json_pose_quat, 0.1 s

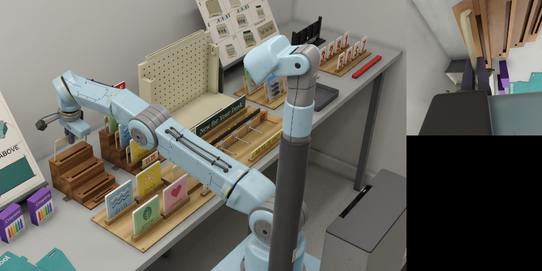R 811 24 1016, 16 2 -99, -99 2 -16, 5. Base. Camera -451 921 2017, 52 -65 -55, -78 -63 1
{"arm": {"position": [0.811, 0.024, 1.016], "rotation": [0.063, -0.700, 0.710, -0.051], "gripper": 0.005}, "base": [0.000, 0.000, 0.000]}

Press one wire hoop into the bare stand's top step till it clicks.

{"arm": {"position": [0.815, 0.026, 1.020], "rotation": [0.074, -0.711, 0.696, -0.065], "gripper": 0.000}}
